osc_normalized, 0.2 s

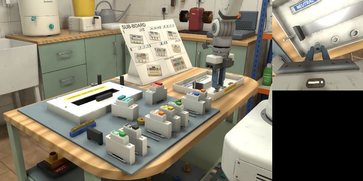R 387 -287 46, -1 0 -100, -29 -96 0, 26. Base. Camera -10 674 373, 62 -71 -34, -76 -65 -1

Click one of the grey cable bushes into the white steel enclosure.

[0.000, 0.000, -0.058, 0.000, 0.000, 0.000, 0.99, 0.000, 0.000, 0.000]
